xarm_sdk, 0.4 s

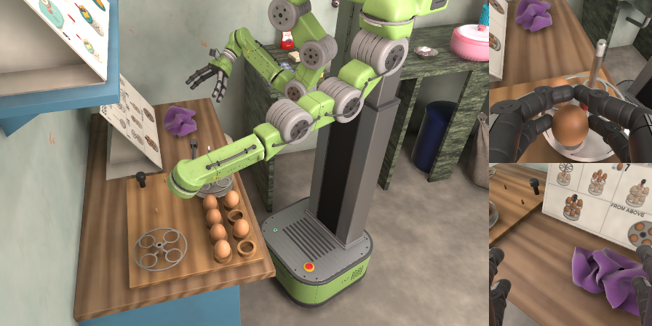R 359 -347 162, 81 20 -55, 25 -97 0, 126, tips 18 -74 147, 18 74 147, -18 74 147, -18 -74 147. L 562 12 123, -46 -69 -55, -83 55 0, 0, tips 18 9 142, 18 -4 141, -18 -25 147, -18 26 147. Base. Camera 930 852 884, -41 -65 -63, -84 54 -1
right.set_servo_cartesian([359.2, -347.0, 161.6, 179.8, -56.9, 14.4])
right.set_gripper_position(850)
right.move_thumb(18.4, -73.8, 146.7)
right.move_index(18.4, 73.6, 146.7)
right.move_middle(-18.4, 73.6, 146.7)
right.move_ring(-18.4, -73.6, 146.7)
left.set_servo_cartesian([561.7, 12.2, 123.0, 179.9, -56.3, -123.6])
left.set_gripper_position(0)
left.move_thumb(18.4, 9.0, 142.3)
left.move_index(18.4, -4.1, 140.8)
left.move_middle(-18.4, -25.1, 146.6)
left.move_ring(-18.4, 25.7, 147.0)
base.move(0.0, 0.0, 0.0)

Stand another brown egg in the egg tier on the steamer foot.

right.set_servo_cartesian([359.0, -346.6, 161.9, 179.8, -57.0, 14.4])
left.set_servo_cartesian([562.2, 13.0, 120.2, 180.2, -56.1, -123.5])
left.move_thumb(18.4, 6.9, 141.4)
left.move_index(18.4, -0.7, 139.0)
left.move_middle(-18.4, -3.9, 139.7)
left.move_ring(-18.4, 2.2, 139.1)
